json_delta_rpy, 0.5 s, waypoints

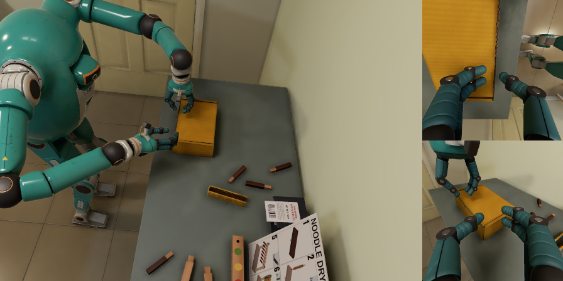R 484 -213 1000, 66 69 -31, 75 -64 17, 30, tips 0 -24 145, 12 23 147, -12 23 147. L 501 -52 972, 0 0 -100, -100 3 0, 21, tips 0 20 145, 12 -18 146, -12 -18 146. Base. Camera 580 -1001 1956, 4 63 -77, 99 5 10

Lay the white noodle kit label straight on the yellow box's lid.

{"right": {"position": {"x": 0.8, "y": 4.0, "z": 0.3}, "rotation": {"roll": -3.0, "pitch": -0.4, "yaw": 0.0}, "thumb": {"thumb_x": 0.0, "thumb_y": -0.1, "thumb_z": 0.0}, "index": {"index_x": 0.0, "index_y": -0.4, "index_z": -0.1}, "middle": {"middle_x": 0.0, "middle_y": 0.1, "middle_z": -0.1}}, "left": {"position": {"x": -6.9, "y": 8.4, "z": 1.7}, "rotation": {"roll": 0.0, "pitch": 0.1, "yaw": 0.0}, "grip": 0.08, "thumb": {"thumb_x": 0.0, "thumb_y": -7.7, "thumb_z": -1.6}, "index": {"index_x": 0.0, "index_y": 6.3, "index_z": -1.4}, "middle": {"middle_x": 0.0, "middle_y": 6.4, "middle_z": -1.3}}}
